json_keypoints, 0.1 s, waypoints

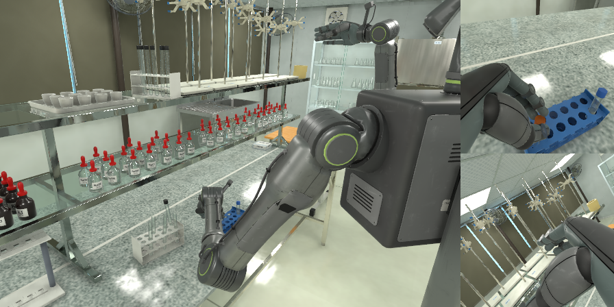R 725 8 860, 44 87 -24, 89 -38 25, 114, tips 18 -13 147, 25 124 148, 5 125 149, -15 125 145, -33 123 122. L 644 415 116, 29 -48 -83, -81 -58 5, 12, tips 18 -39 149, 28 -66 150, 7 -71 149, -12 -48 78, -25 -46 71. Camera -455 572 793, 93 -17 -33, -17 -99 2
{"right": {"points": [672.3, -96.0, 888.5, 665.5, 33.7, 843.4, 784.8, -17.9, 876.8], "thumb": [17.8, -12.6, 147.0], "index": [25.1, 124.1, 148.4], "middle": [4.7, 124.6, 149.1], "ring": [-14.9, 125.1, 144.7], "little": [-33.4, 122.9, 122.4]}, "left": {"points": [609.3, 472.4, 215.8, 631.4, 405.8, 117.1, 657.5, 424.4, 115.6], "thumb": [17.6, -38.7, 148.6], "index": [28.4, -65.9, 149.5], "middle": [7.5, -71.3, 149.3], "ring": [-11.6, -47.9, 78.3], "little": [-25.5, -46.4, 70.7]}}

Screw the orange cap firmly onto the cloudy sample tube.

{"right": {"points": [672.9, -96.2, 888.0, 666.2, 33.6, 843.1, 785.5, -18.0, 876.6]}, "left": {"points": [609.9, 471.9, 216.1, 636.3, 409.3, 116.7, 652.6, 420.8, 115.8], "thumb": [21.6, -73.6, 134.7], "index": [25.7, -52.9, 143.9], "middle": [6.4, -51.8, 140.3], "ring": [-11.5, -47.9, 72.4], "little": [-23.9, -47.6, 64.7]}}
